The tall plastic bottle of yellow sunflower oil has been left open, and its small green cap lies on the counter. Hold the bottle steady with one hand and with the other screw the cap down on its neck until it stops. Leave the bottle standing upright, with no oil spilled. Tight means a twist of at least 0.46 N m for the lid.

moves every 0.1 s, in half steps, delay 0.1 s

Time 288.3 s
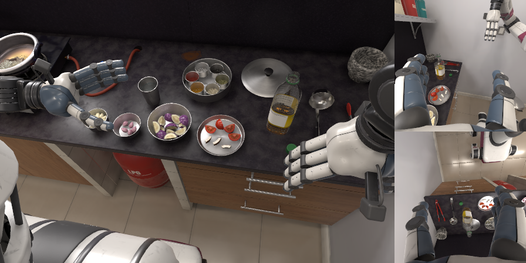C558 R543608291500600500402500517126t500425645i523574647m500574647r477574647e580587231 L440613342600507498498501400126t500576645i523426647m500426647r477426647e319575308

hold
R500502500
R500506500 L500498500
R500512500e501512502 Le499504496
R501516502e501520504 Le498510492
R501522504498500501500e500524506 L500500500e498512492
R500530506e500526508 Le497512490
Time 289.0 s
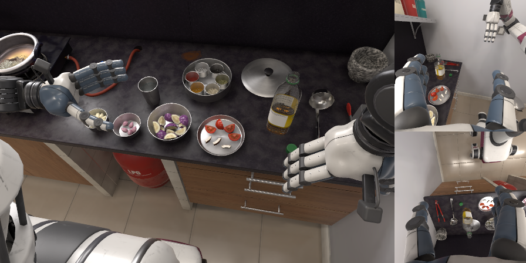C558 R544611291500600500402500517126t500425645i523574647m500574647r477574647e580591232 L440613342600507498498501400126t500576645i523426647m500426647r477426647e319577307

R500538508496500501500e501530510 Le497514490
R501544510496500501500e502536514 Le497518490
R502548514494500502500e503540518 L500498500e497520488
R503554516494500500500e504544520 L500496500e495524489
R503558518492500500500e504544522 Le495526489
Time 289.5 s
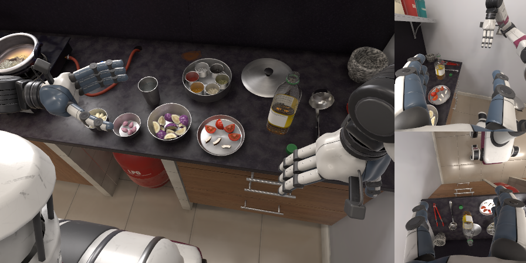C558 R544623294499600495402500517126t500425645i523574647m500574647r477574647e581601236 L440613342600507498498501400126t500576645i523426647m500426647r477426647e318582304

R504562520492500502500e505548526 Le495526489
R504566522490500503500e506548527 Le495526491
R504570522490500501500e504546528 Le496528493
R505570524490500501500e505546532 L499500498e484554503
R505570524488500501500e506546534 Le471584515
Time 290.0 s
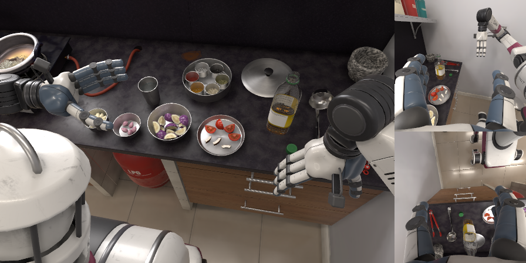C558 R545641299498599487402500517126t500425645i523574647m500574647r477574647e582613243 L440613342600507498498501400126t500576645i523426647m500426647r477426647e316590302

R503570526488500501500e506546534 Le469594524
R503568524488500503500e506544534 Le476588526
R504562520488500503500e505540530 L500500500e484574523
R503558518490500501500e505542532 Le490566524
R503552518490500501500e505544532 Le492560523
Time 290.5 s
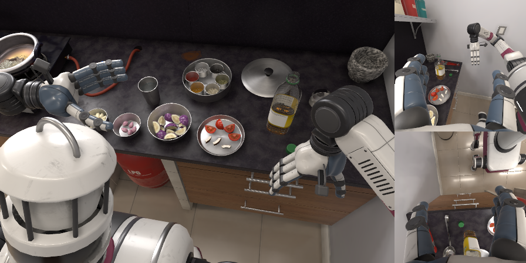C558 R546658305496597476402500517126t500425645i523574647m500574647r477574647e583625252 L440613342600507498498501400126t500576645i523426647m500426647r477426647e311612308

R503546516492500502500e506542527 L501500502e496554522
R503538512492500502500e505536524 L500500500e497544520
R503530510e503526518 L500502500e498532515
R500520506496500501500e501514512 Le498520509
R499512502 L500502500
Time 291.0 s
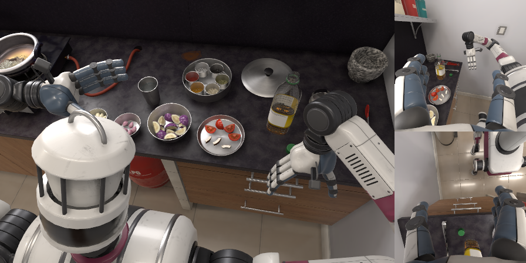C558 R547669309495595470402500517126t500425645i523574647m500574647r477574647e584633258 L440613342600507498498501400126t500576645i523426647m500426647r477426647e310622312

R501506502
hold
hold
hold
R501502502t500501500i500499500m500499500r500499500 L501504504t500499500i500501500m500501500r500501500
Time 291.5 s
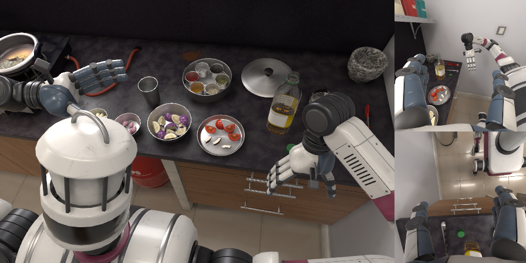C558 R546670309494595469402500517126t500425645i523574647m500574647r477574647e584634258 L440613342600507498498501400126t500576645i523426647m500426647r477426647e310622312

R503496510503498497500t500509500i500491500m500491500r500491500 L510506507501500502500t500495500i500505500m500505500r500505500
R506490521511494495500t500512500i500488500m500488500r500488500 L521512515499500504500i500505500m500505500r500505500e516496527
R513484538526486490500t500511499i500489499m500489499r500489499e500504506 L542526531500500508500t500497501i500502500m500502500r500502500e534490551
R518480553539478484500t500508499i500490499m500490499r500490499e503514503 L563536546500500513500t500489503i500505502m500505502r500505502e552472564
R519482559550472479500t500507500i500489500m500489500r500489500e506522498 L581544556499500517500t500498501i500502500m500502500r500502500
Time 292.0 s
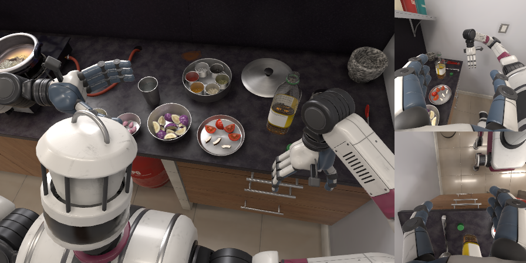C558 R549667315502598482401504510107t500436645i523561647m500561647r477561647e584634259 L447617347599511498498501400123t500571645i523431647m500431647r477431647e317618322

R519486559555468475500t500506500i500488500m500488500r500488500e509530487 L591550561500500521500t500492502i500505501m500505501r500505501
R519492559556464469500t500507500i500487500m500487500r500488500e508534485 L594556566501500525500t500488502i500507501m500507501r500507501
R519500559551460466500t500507500i500495500m500495500r500495500e506534479 L596556566502498529500t500504498i500498499m500498499r500498499
R519512565540452465500t500508499i500495500m500495500r500495500 L598556563502498529500i500496499m500496499r500496499
R519522574524444468500t500509499i500496500m500496500r500496500 L597556561502498527500t500509497
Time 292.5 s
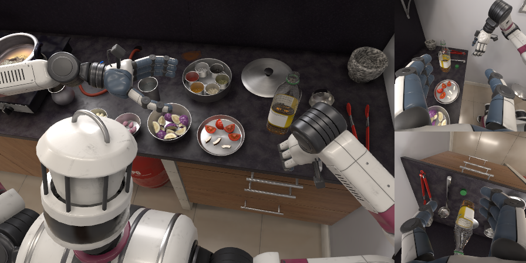C558 R554665332524592532406530485083t500445645i523546647m500546647r477547647e586641256 L471631363594533497496501400110t500563647i523436648m500436648r477436648e345604338

R520540575498442478500t500510500 L597558561500498523500
R519554572474442489500t500505500i500495500m500495500r500495500 L597558561500498521500
R514564563458446500500t500501500i500499500m500499500r500499500 L600560556500498513500
R509570552449452511500t500503500 L599564552
R507580544447458520500t500508500i500496500m500496500r500496500 L597566547501498496500
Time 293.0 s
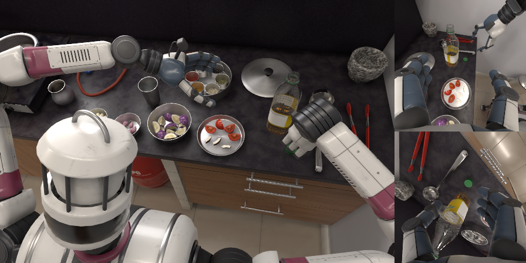C558 R559677350517595528430531436071t500453645i523541647m500541647r477542647e585638268 L498647378587548496496499400120t500570645i523432647m500432647r477432647e378606349

R504586536452464520500t500503500i500501500m500501500r500501500 L593564540500498487500
R503582526468472513500r500501500 L581558528501498481500
R499568517487480506500t500498500 L562550519500498479500
R498546509499488502500 L540534509501498483500
R499528504501494502500t500499500 L524520503501498489500
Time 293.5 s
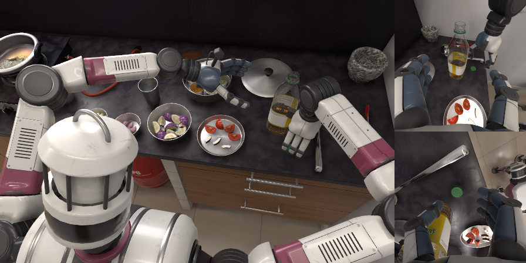C558 R559698357501600500448500415068t500457645i523542647m500542647r477542647e581638281 L519662386593537496496499400120t500570645i523432647m500432647r477432647e393627358

R501514502 L513510500
hold
hold
hold
R501508502t500505500i500495500m500495500r500495500 L499500502
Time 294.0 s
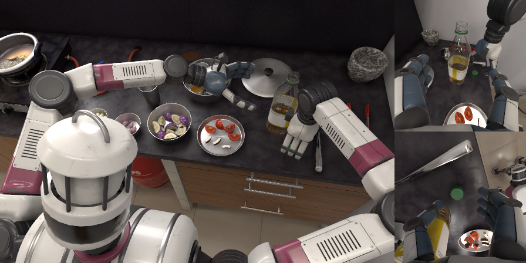C558 R559700358500600500449500414068t500456645i523542646m500542646r477542646e581638282 L521663386594534497497500400120t500570645i523432647m500432647r477432647e394629359

R502518506500498500500
R502528508t500505500i500495500m500495500r500495500
R500536508t500505500i500495500m500495500r500495500 L500500500
R500538508t500505500i500495500m500495500r500495500
R501538504t500505500i500495500m500495500r500495500
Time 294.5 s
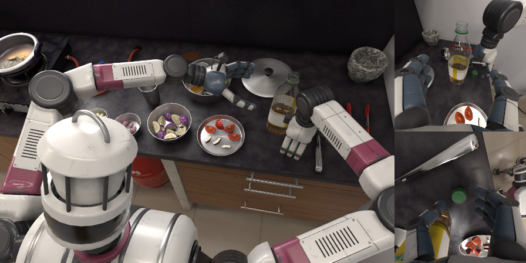C558 R559708360500600500450500413055t500462645i523535647m500535647r477535647e581640284 L521663386594534497497500400120t500570645i523432647m500432647r477432647e394629359

R501532502t500505500i500495500m500495500r500495500
R501526502t500505500i500495500m500495500r500495500
R500518500t500505500i500495500m500495500r500495500
R500512500t500505500i500495500m500495500r500495500
Rt500505500i500495500m500495500r500495500
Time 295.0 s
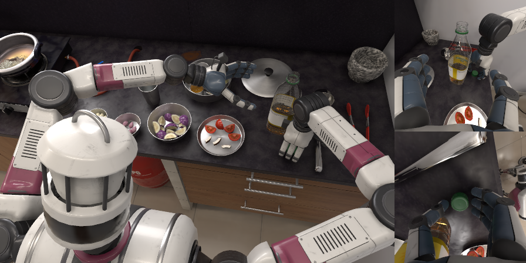C558 R559714360500600500450500413042t500469645i523528647m500528647r477529647e581641285 L521663386594534497497500400120t500570645i523432647m500432647r477432647e394629359

Rt500505500i500495500m500495500r500495500
Rt500506500i500495500m500495500r500495500
Rt500506500i500495500m500495500r500495500
Rt500501500i500495500m500499500r500495500
Ri500495500r500495500
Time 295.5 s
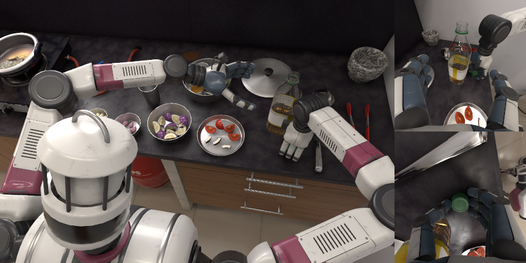C558 R559714360500600500450500413034t500473646i523521647m500525647r477521647e581641285 L521663386594534497497500400120t500570645i523432647m500432647r477432647e394629359

Ri500495500r500495500
Ri500495500r500495500
Ri500495500r500495500
Ri500495500r500495500
Ri500495500r500495500
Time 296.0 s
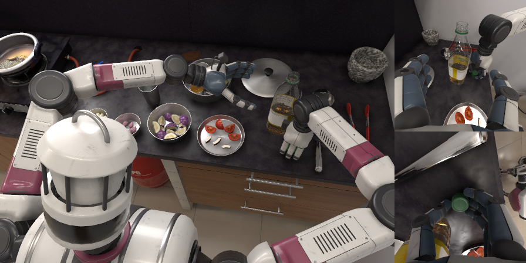C558 R559714360500600500450500413034t500473645i523514647m500525647r477514647e581641285 L521663386594534497497500400120t500570645i523432647m500432647r477432647e394629359

Ri500495500r500495500
R500498500i500495500r500495500 Lt500495500i500503500m500503500r500503500
R499486498i500495500r500495500 Li500504500m500504500r500504500
R501470498i500495500r500494500e502498493 Lt500495500
R503440495t500504499i500499499m500498499r500499499e502488487 Lt500497500i500504500m500504500r500504500
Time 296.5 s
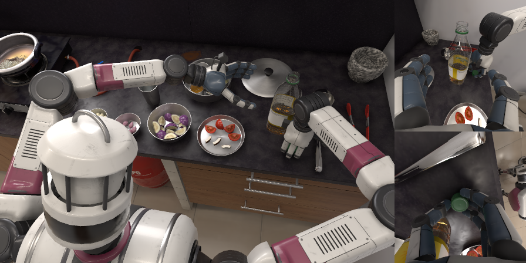C558 R560710359500600500450500413034t500472645i523508647m500524647r477508648e581641284 L521663386594534497497500400111t500565645i523436647m500436647r477436647e394629359

R502422493500498500500t500509497i500498498m500495499r500497498e502482485 Li500504500m500504500r500504500
R500442494t500514496i500496498m500493499r500495497 Lt500498500
Rt500515495i500495498m500493498r500494497 Lt500498500i500503500m500503500r500503500e497510503
R501494502t500513496m500492498r500493497 L502502501i500499500m500499500r500499500
R502452499500498500500i500495498 L506508500t500498501i500501500m500501500r500501500
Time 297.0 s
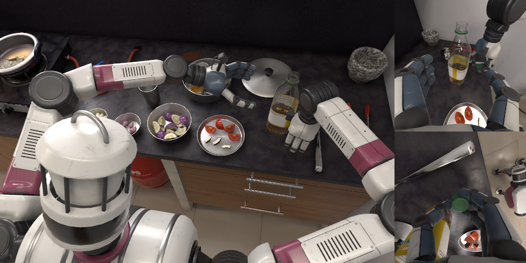C558 R560700359500600500451500413031t500475644i523507646m500524647r477509647e581638282 L521664386594534497497500400105t500562645i523440647m500440647r477440647e394631359

R500398494500496500500m500491497 L512514499t500499500
R500372494500496500500 L523530500t500497500
R498370501499494498500e486456508 L534548501t500491500i500504500m500504500r500504500
R496370507498492499500e480458518 L542556500t500499500i500500499m500500499r500500499
R493370512498490501500 L544554502t500495500i500503500m500503500r500503500
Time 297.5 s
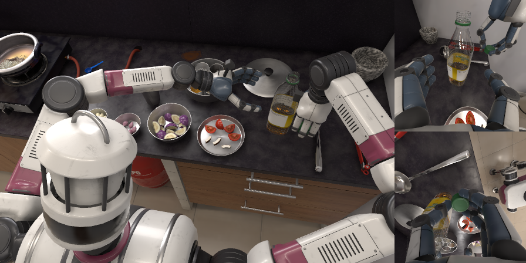C558 R560669358501600501455501411031t500475644i523507646m500524646r477509647e579628283 L528673386594534496496500400097t500557646i523442647m500442647r477442647e401638360

R487372527498488501500 L548550501t500504499i500499500m500499500r500499500
R479380544499488498500 L549552498t500503499
R470402569499486498500 L552550499
R462430590500484500500 L552544499
R461472595500486500500 L548534499
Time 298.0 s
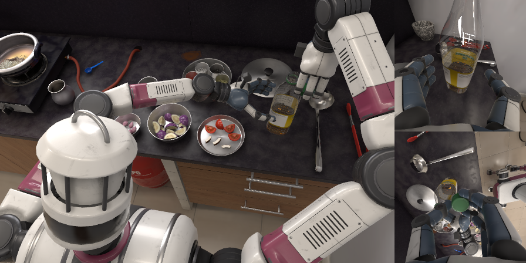C558 R554640372500600500467500406031t500475644i523507646m500524646r477509647e563613299 L542686386594534496496500400101t500560645i523441647m500441647r477441647e416650356

R466506585499490498500e433502578 L540526501
R478522561501494498500 L529516500e531530485
R488524539502496499500 L519510501e519524486
R496512516 L508500500e510508491
Le503502497
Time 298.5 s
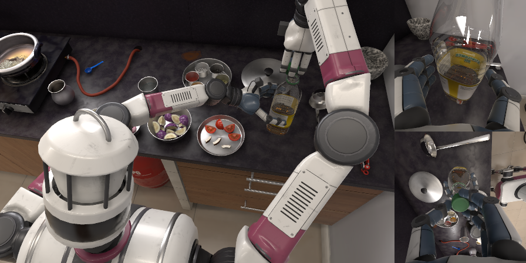C558 R548643386500600500472500404031t500475644i523507646m500524646r477509647e552613312 L548690386594534497496500400101t500560645i523441647m500441647r477441647e424657352

hold
R501502502
Lt500496500i500503500m500503500r500503500
Lt500494500i500504500m500504500r500504500
Li500504500m500504500r500504500
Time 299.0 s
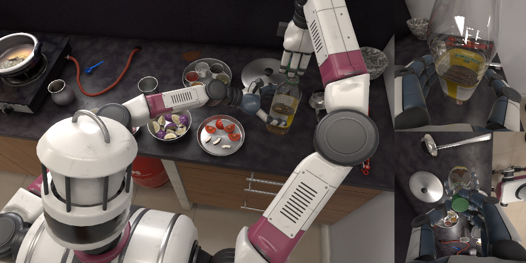C558 R548643386500600500472500404031t500475644i523507646m500524646r477509647e553613312 L548690386594534497497500400097t500558645i523443647m500443647r477443647e424657352

L500502500499500498500i500504500m500504500r500504500
Li500504500m500504500r500504500
Li500504500m500504500r500504500
Lt500498500i500505500m500505500r500505500
Lt500497500i500505500m500505500r500505500
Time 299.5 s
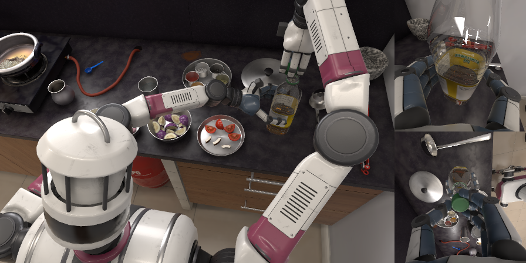C558 R548643386500600500472500404031t500475644i523507646m500524646r477509647e553613312 L548690386594534497497500400088t500555645i523449647m500449647r477449647e424657352

Lt500496500i500505500m500505500r500505500
Lt500496500i500505500m500505500r500505500
Lt500496500i500505500m500500499r500505500
Ri500497499r500492497 Lt500496500i500505500m500499500r500505500
Lt500501500i500505500r500499500
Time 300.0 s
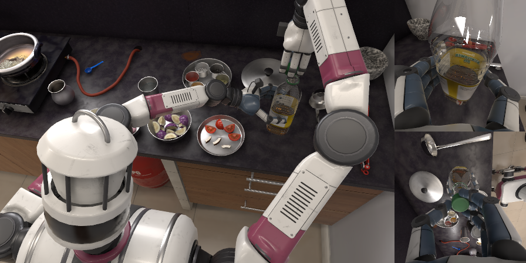C558 R548643386500600500472500404031t500475644i523507646m500524646r477509647e553613312 L548690386594534497497500400081t500551645i523455647m500452646r477454647e424657352

Lt500491500m500506500r500505500
Lt500479499i500510500m500513500r500511500
Lt500468496i500515499m500518499r500517499
Li500516498r500517498
Lt500468494i500518497m500518498r500519497
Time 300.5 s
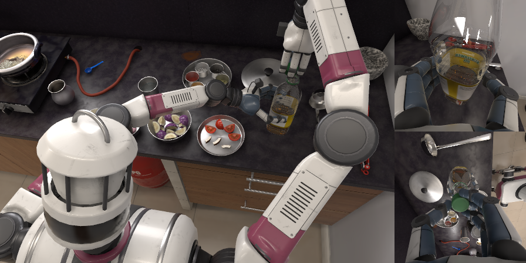C558 R548643386500600500472500404031t500475644i523507646m500524646r477508646e553613312 L548690386594534497497500400074t500547645i523457647m500455647r477456647e424657352

hold
Li500517498r500518498
hold
hold
R504502499
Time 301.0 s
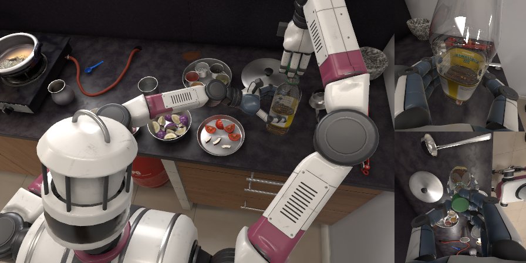C558 R548643386500600500472500404031t500475644i523507646m500524646r477508646e553613312 L548690386594534497497500400073t500547645i523458646m500456646r477456646e424657352

R507502496
R509504495
R509504495
R510506497
R510508497
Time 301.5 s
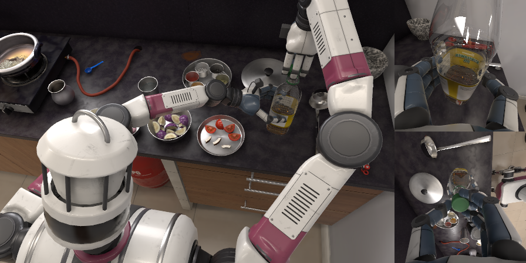C558 R551644385500600500472500404031t500475644i523507646m500524646r477508646e554614311 L548690386594534497497500400073t500547645i523458646m500456646r477456646e424657352

R505510496
R501512498
R500512500
R500512500
R500510500
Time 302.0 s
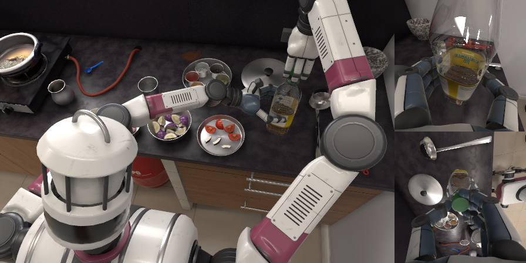C558 R551647385500600500472500404031t500475644i523507646m500524646r477508646e556615310 L548690386594534497497500400073t500547645i523458646m500456646r477456646e424657352

R500510500
R500512500
R500512500
R500510500
R500500500
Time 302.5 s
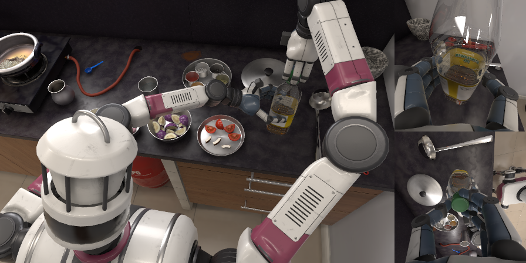C558 R551649385500600501472500404031t500475645i523506646m500524646r477507646e557616309 L548690386594534497497500400073t500547645i523458646m500456646r477456646e424657352

hold
hold
hold
hold
hold
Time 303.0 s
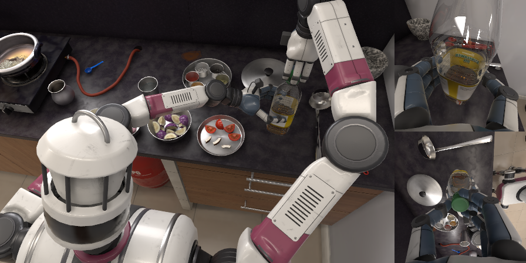C558 R551649385500600500472500404031t500475645i523506646m500524646r477507646e557616309 L548690386594534497497500400073t500547645i523458646m500456646r477456646e424657352

R500500500500526500500t500515495i500496498m500489497r500494497
R500502500500558500500t500524491i500491496m500484495r500489495
R501502502500584500500t500527489i500490495m500482494r500487494
R500502500500602500500e499496498
R500504500500610500500i500490496r500490495
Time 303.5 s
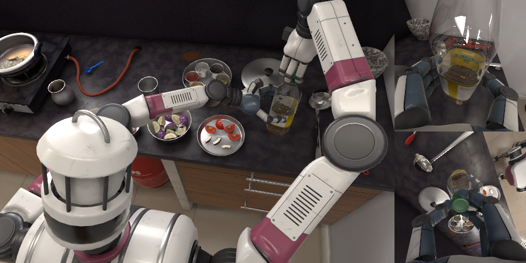C558 R551649385500600500425500434030t500476644i523505645m500524646r477504645e556614309 L548690386594534497497500400073t500547645i523458646m500456646r477456646e424657352

R500504500500612500500m500481494
R500502500500614500500
R500502500500614500500e499496496
R500504500500612500500
R502504499500612500500
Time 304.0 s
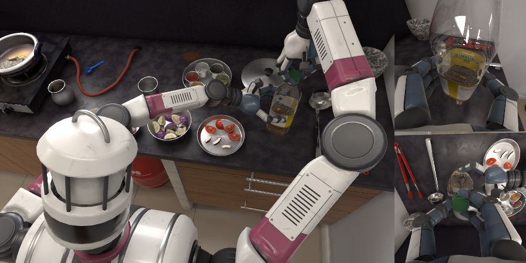C558 R551649385500600500405500532030t500476644i523505646m500524646r477504645e555612308 L548690386594534497496500400073t500547645i523458646m500456646r477456646e424657352

R500502500500612500500
R501502502500612500500e497494497
R500504500500614500500
R500502500500614500500
R500502500500612500500
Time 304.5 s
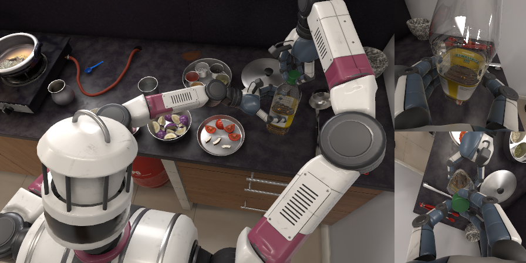C558 R551650385500600500479500598030t500476644i523505646m500524646r477504645e554609307 L548690386594534497497500400073t500547645i523458646m500456646r477456646e424657352

R500504500500612500500e497492497
R500502500500612500500
R500502500500612500500
R500502500500612500500e494490500
R500502500500612500500r500492497
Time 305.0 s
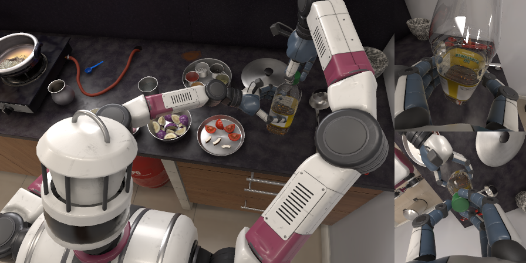C558 R551650385500600500573500568030t500476644i523505646m500524646r477504645e552606307 L548690386594534497497500400073t500547645i523458646m500456646r477456646e424657352

R502502499500608500500
R500502500500600500500
R500502500500588500500e493492498
R500502500501576502500
R500502500501564502500
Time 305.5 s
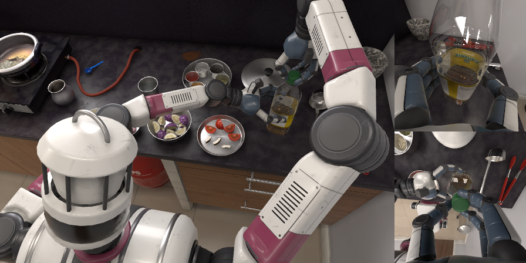C558 R551650385500600501599500489029t500477644i523504645m500524646r477505646e550603306 L549690386594534496496500400073t500547645i523458647m500456646r477456646e424657352

R500502500500552500500i500493496r500490495
R501502502500542500500
R501502502500534500500
R500502500500524500500i500496498m500480493
R500500500500490500500 L500500500500500500500
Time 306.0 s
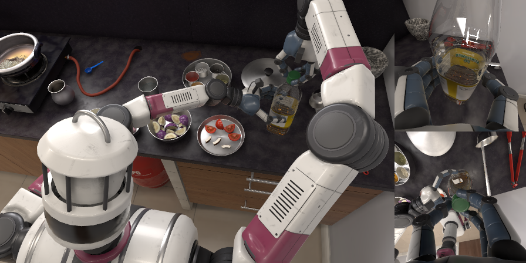C558 R551650385500600500590500456030t500477644i523502644m500524646r477506646e548602306 L548690386594534495495500400073t500546645i523458647m500455647r477456646e424658352

hold
hold
hold
hold
R500498500t500513496i500497499m500489497r500495498
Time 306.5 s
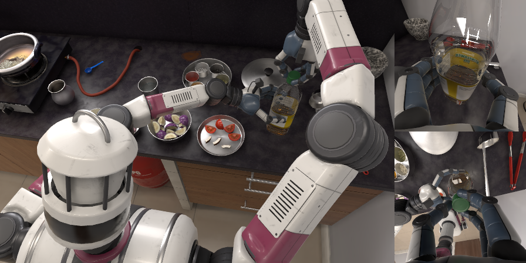C558 R551650385500600500593500464030t500477644i523503645m500524646r477505646e548602306 L548690386594534494494500400073t500546645i523458647m500455647r477456646e425658352

R500496500t500499500i500499500m500499500r500499500
R500492500t500498500i500502500m500501500r500501500
R500490500t500498500i500503500m500502500r500502500
R500484500t500497500i500505500m500504500r500504500
R500478500t500493500i500512500m500508500r500511499
